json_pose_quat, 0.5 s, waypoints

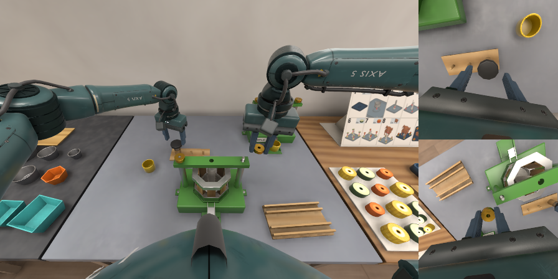R 397 -137 231, 0 0 -100, 17 98 0, 27. L 572 142 100, 0 0 -100, 36 93 0, 68. Base. Head 0 43. Camera 112 0 528, 73 0 -68, 0 -100 0
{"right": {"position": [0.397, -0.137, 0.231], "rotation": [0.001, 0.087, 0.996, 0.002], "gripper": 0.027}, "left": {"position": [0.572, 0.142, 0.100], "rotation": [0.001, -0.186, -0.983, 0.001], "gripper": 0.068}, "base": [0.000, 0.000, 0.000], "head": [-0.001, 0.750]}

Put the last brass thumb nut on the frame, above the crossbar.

{"right": {"position": [0.386, -0.102, 0.237], "rotation": [-0.001, -0.351, 0.936, 0.001], "gripper": 0.000}}
